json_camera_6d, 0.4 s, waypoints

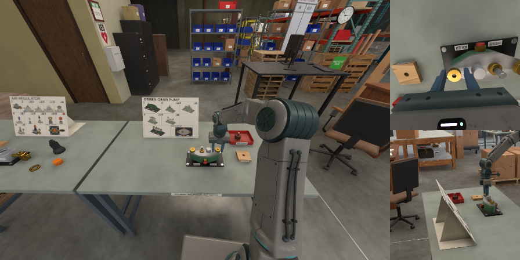R 134 118 777, 3 80 60, -100 -1 6, 41. Camera 649, 0 -80 -60
{"arm": {"position": [0.134, 0.118, 0.777], "rotation": [-0.052, 0.604, -0.795, -0.998, -0.011, 0.057], "gripper": 0.041}}

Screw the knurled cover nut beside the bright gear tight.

{"arm": {"position": [0.134, 0.118, 0.777], "rotation": [0.730, 0.401, -0.554, -0.684, 0.452, -0.573], "gripper": 0.041}}
